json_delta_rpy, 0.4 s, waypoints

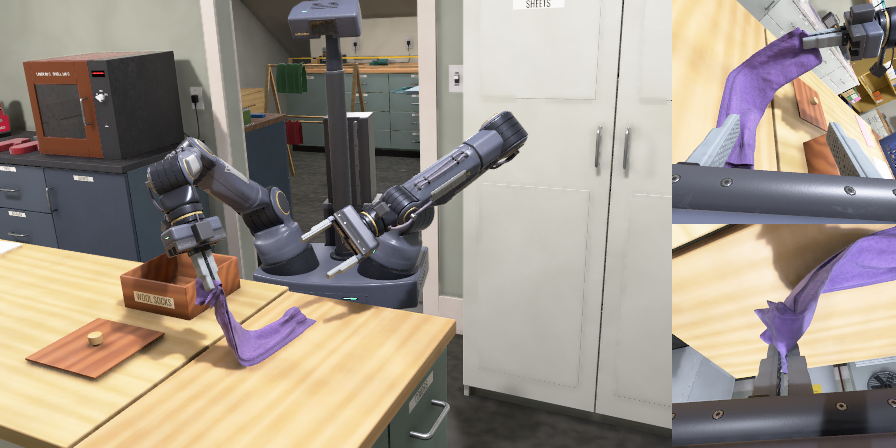R 681 -84 170, 28 40 -87, -87 49 -6, 6. L 484 74 157, 66 -69 -31, -33 -63 70, 85. Base. Camera 1786 465 671, -92 -25 -31, -24 97 -6

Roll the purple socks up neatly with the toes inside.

{"right": {"position": {"x": -60.2, "y": 26.4, "z": 47.3}, "rotation": {"roll": -1.4, "pitch": -3.0, "yaw": 24.2}}, "left": {"position": {"x": -7.3, "y": 1.1, "z": 5.4}, "rotation": {"roll": 6.0, "pitch": -18.8, "yaw": -8.4}}}
